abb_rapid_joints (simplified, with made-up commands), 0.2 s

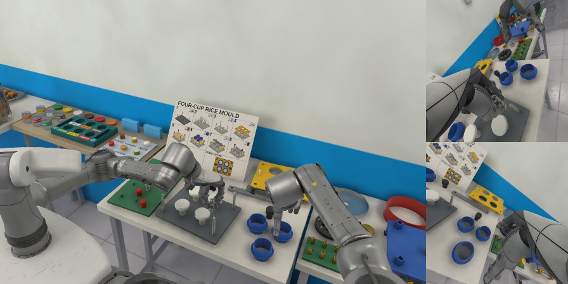R joints 78 88 -69 110 -103 62 -133, 591 -330 190, 0 0 -100, 100 0 0, 104, tips 9 -10 133, 25 112 135, 7 113 135, -11 113 131. L joints 70 25 -56 118 47 -92 60, 567 -97 161, 0 0 -100, -82 57 0, 6, tips 16 -37 134, 27 -61 136, 6 -58 134, -11 -47 60. Torso joints 663. Base. Camera -129 -496 893, 74 43 -52, 51 -86 3
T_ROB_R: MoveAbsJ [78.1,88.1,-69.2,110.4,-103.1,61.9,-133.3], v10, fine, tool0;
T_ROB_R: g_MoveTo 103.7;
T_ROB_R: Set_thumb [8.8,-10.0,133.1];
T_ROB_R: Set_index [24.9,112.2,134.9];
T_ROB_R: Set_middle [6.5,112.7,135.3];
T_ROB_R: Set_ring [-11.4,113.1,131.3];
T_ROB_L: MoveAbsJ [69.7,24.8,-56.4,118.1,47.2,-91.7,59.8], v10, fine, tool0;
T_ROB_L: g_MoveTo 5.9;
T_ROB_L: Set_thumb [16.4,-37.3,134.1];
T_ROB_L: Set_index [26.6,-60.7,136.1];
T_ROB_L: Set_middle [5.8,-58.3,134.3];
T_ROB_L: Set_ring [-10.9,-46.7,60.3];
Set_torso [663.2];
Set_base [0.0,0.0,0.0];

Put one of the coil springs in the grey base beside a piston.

T_ROB_R: MoveAbsJ [78.1,88.0,-69.3,110.5,-103.3,61.8,-133.2], v10, fine, tool0;
T_ROB_L: MoveAbsJ [69.3,23.5,-58.7,116.6,45.0,-89.6,60.1], v150, fine, tool0;
T_ROB_L: g_MoveTo 0.0;
T_ROB_L: Set_thumb [16.4,-58.3,126.0];
T_ROB_L: Set_index [22.5,-45.1,129.4];
T_ROB_L: Set_middle [6.2,-51.9,131.1];
T_ROB_L: Set_ring [-10.9,-46.1,60.4];
Set_torso [664.4];
Set_base [0.0,0.1,0.0];
